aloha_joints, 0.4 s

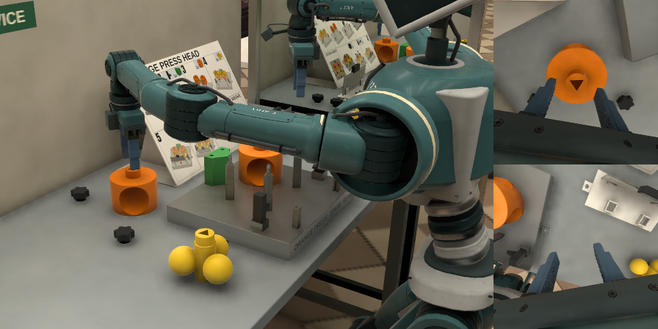R joints 120 53 -101 110 -69 96 23, 409 -226 208, 0 0 -100, 55 -84 0, 52. L joints 96 20 -94 51 -84 92 -94, 615 179 117, 0 -1 -100, -83 56 -1, 58. Torso joints 365. Base. Camera -236 1103 644, 47 -79 -40, -86 -52 1
[1.679, 0.349, -1.637, 0.886, -1.471, 1.606, -1.634, 0.53, 2.089, 0.921, -1.764, 1.914, -1.201, 1.674, 0.401, 0.48, 0.365, 0.000, 0.000, 0.000]

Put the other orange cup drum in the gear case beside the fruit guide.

[1.634, 0.361, -1.648, 0.913, -1.487, 1.557, -1.621, 0.53, 2.089, 0.921, -1.764, 1.914, -1.201, 1.674, 0.402, 0.48, 0.365, 0.000, 0.000, 0.000]
